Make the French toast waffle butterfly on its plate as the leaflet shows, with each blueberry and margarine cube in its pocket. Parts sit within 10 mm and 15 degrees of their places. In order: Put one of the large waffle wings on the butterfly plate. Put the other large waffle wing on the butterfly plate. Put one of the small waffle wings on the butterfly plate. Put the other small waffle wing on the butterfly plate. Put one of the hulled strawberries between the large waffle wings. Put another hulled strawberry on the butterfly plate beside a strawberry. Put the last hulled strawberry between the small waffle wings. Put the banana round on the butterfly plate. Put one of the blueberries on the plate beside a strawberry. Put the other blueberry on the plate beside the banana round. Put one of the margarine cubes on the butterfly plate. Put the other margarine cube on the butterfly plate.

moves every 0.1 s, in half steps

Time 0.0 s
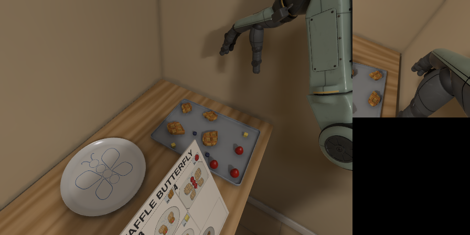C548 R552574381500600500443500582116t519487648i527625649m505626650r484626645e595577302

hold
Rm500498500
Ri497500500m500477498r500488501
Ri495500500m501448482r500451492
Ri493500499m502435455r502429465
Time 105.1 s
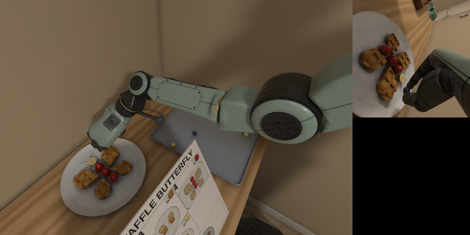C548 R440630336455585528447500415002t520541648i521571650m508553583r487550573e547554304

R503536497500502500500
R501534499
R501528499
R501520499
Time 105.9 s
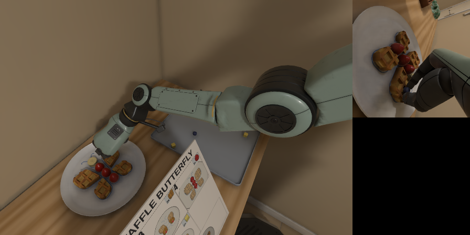C548 R440639335455585528447500415002t520541648i521571650m508553583r487550573e545552306

hold
Rt501503499i500497499m500500499
Rt500501500i500499500m500500499
Rt500499500i500501500m500500501
Rm500500501
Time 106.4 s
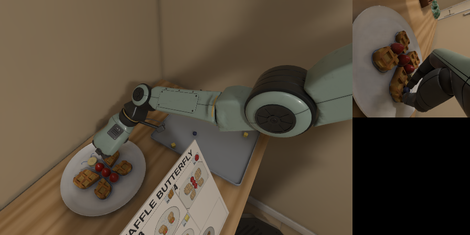C548 R440639335455585528447500415003t520540649i521572651m508553583r487550573e544552306

Rt500499500i500501500
Rt500499500i500501500
Rt500497500i499503500
Rt500495500i499506500m500500502r500499502
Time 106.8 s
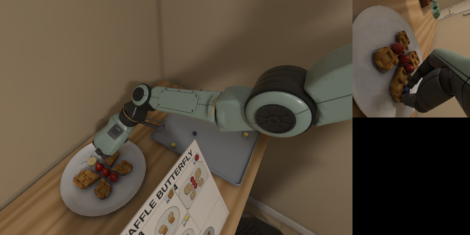C548 R440639335455585528447500415005t519539649i521573650m508553584r487550573e544552306

Ri499505500m500500503r500499504
Rm500499504r500499505
Rm500499504r500500504
Rm499500502r500500503
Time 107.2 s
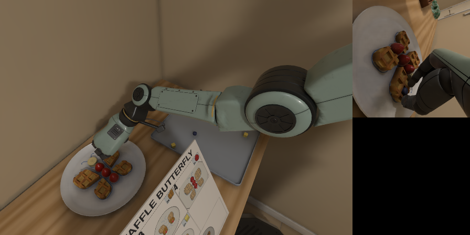C548 R440639335455585528447500415011t519535649i520578650m508552588r487548578e544552306

Rm499500502
hold
R500496500m500500501
R500482500
R503468500
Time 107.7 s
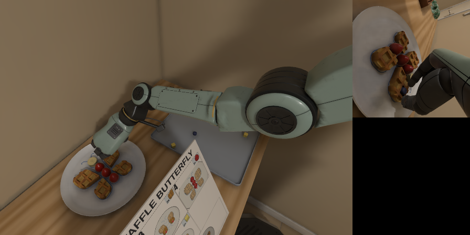C548 R440637335455585528447500416012t519535649i520578651m508552590r487548579e545553305

R515456505
R535454511500504500500
R562466519500508500500
R587480525500508500500
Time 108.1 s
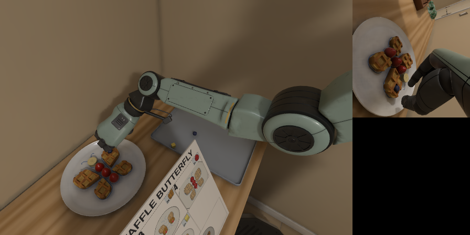C548 R448628338456585530444500417012t519535649i520578651m508552590r487548579e556561301

R598490528500510500500
R601496531500512500500
R601500531500512500500
R601502531499514499500
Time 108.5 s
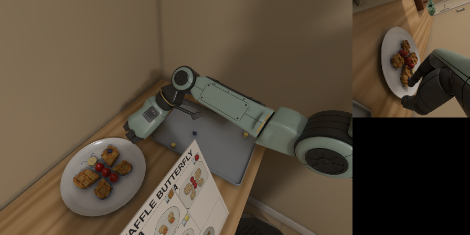C548 R470626344458585533438500422012t519535649i520578651m508552590r487548579e573569295

R601502531499516499500
R601502531501516499500
R601504531501516499500
R601506531500516500500
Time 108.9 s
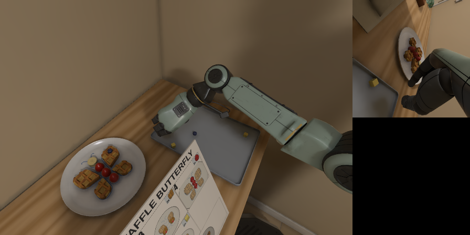C548 R493626351462585538429500430012t519535649i520578651m508552590r487548579e587573287

R597508530499518499500
R593510528500518497500
R581514525501516499500
R566520520501514499500
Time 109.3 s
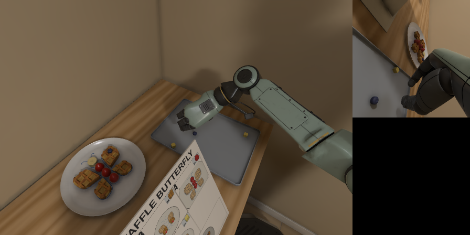C548 R511628356467585541421499438012t519535649i520578651m508552590r487548579e595575280

R545526515501510499500
R525528509501506499500
R510516505
hold
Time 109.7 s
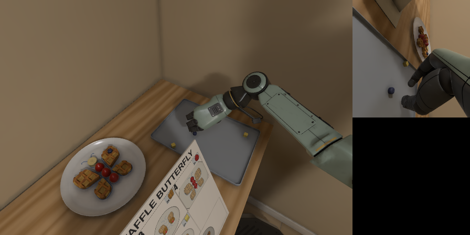C548 R520633359469585544418499443012t519535649i520578651m508552590r487548579e596575278

hold
hold
hold
R501518499499500499500
R501534499494500497500
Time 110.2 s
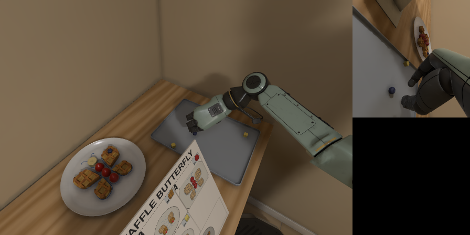C548 R520634359470585543418500443012t519535649i520578651m508552590r487548579e596575278

R501540499
R500538500497500497500
R501530499
R501520499
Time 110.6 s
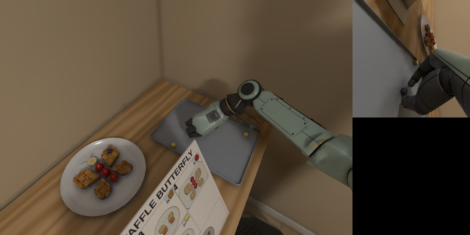C548 R520642359472587541418500443012t519535649i520578651m508552590r487548579e595575280

R501512499
R500504500
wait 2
Rt500503500i501495500
Rt500505500i501494500
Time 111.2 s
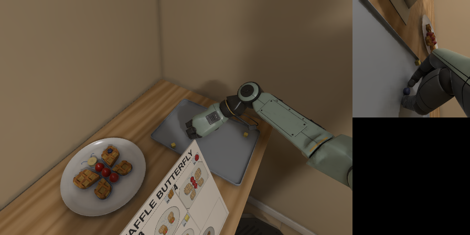C548 R521644359471587541418500443012t519535649i520578650m508552590r487548579e595575280

Ri501493500
Rt500504500i501492499
Rt500504500i501491499
Rt500504500i501492499
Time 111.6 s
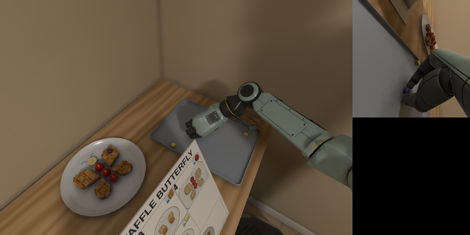C548 R520644359471587541418500443003t520540649i521572651m508552590r487548579e595575280

Rt500500499i501497499
Rt500503499i501494498m500500498r500500499
R500494500m500500496r500500497
R500476500t501505499r500500496
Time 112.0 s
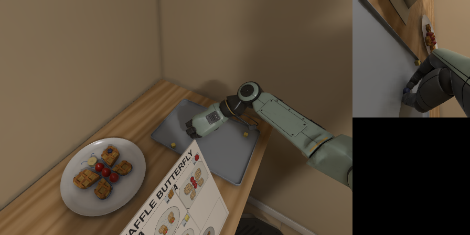C548 R521643359472587541418500443003t519540649i521570650m508552588r487549578e595575280

R493454498m500500496
R483438494500498500500t501505499m500500497r500501497
R459436489500492500500m500500497
R426442482500486500500
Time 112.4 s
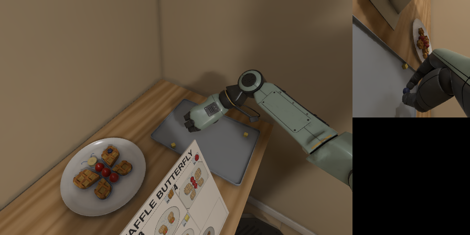C548 R516631357471586541419500441002t520540649i521570650m508553584r487549574e595575280

R403454476500484500500
R393462474499484501500
R389470473499484501500
R389474473499484501500
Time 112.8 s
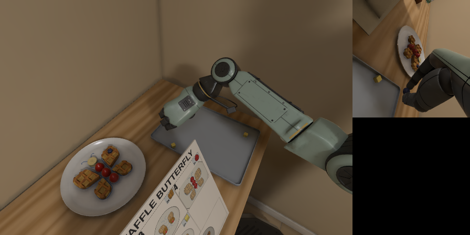C548 R493622352466587537427501432002t520540649i521570650m508553583r487550574e585573288

R388478471500486503500
R386480470500488503500
R388484466500490503500
R389486464500490503500
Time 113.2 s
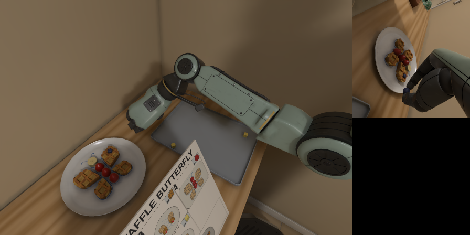C548 R467618345463586534433500425002t520540649i521570650m508553583r487550574e571568296

R389490462501490501500
R389494456501490501500
R394500449500492503500
R400506441500492503500
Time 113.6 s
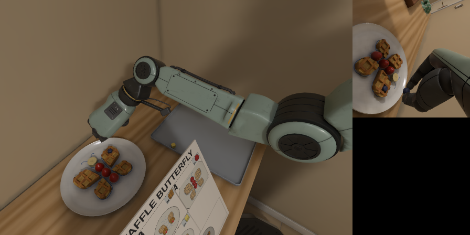C548 R446616337461586532438501421002t520540649i521570650m508553583r487550574e554560299

R410518431499492501500
R424528423499492501500
R441534426
R454536436500496503500
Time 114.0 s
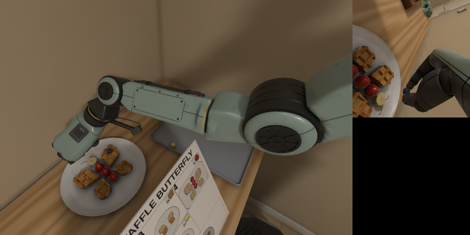C548 R425622319459586529443500418002t520540649i521570650m508553583r487550574e540552297

R467534451
R478530468500498500500
R489524483
hold
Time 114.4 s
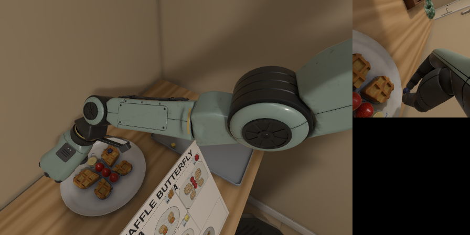C548 R419629311458586529444501417002t520540649i521570650m508553583r487550574e532546295

hold
hold
hold
R509512495
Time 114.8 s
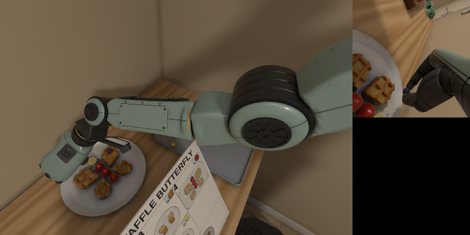C548 R419629311458586528444500417002t520540649i521570650m508553583r487550574e532546295

R519526491
R517534492
R510534496497500500500
R504530499
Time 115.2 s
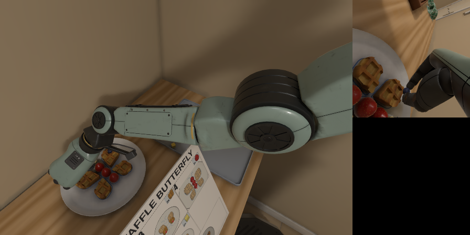C548 R423636309458587528444500417002t520540649i521570650m508553583r487550574e532546295

R500522500500500500500
R500512500
hold
hold
